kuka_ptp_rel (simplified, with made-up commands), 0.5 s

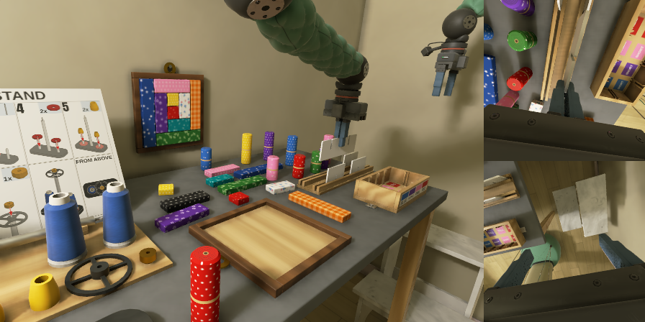R joints -40 126 2 127 89 -40 51, 545 -456 288, 0 0 -100, 0 -100 0, 110. L joints 67 21 -96 98 65 -79 -8, 674 -80 134, 1 0 -100, -100 -3 -1, 4. Torso joints 912. Base. Camera 232 692 317, 72 -63 -29, -65 -76 5

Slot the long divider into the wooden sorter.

R: PTP_REL {A1 -0.13, A2 0.08, A3 0.12, A4 -0.06, A5 0.05, A6 -0.01, A7 0.03}
L: PTP_REL {A1 -2.68, A2 -2.53, A3 -2.35, A4 8.90, A5 -4.46, A6 -2.64, A7 11.35}
L: GRIP(0.5)
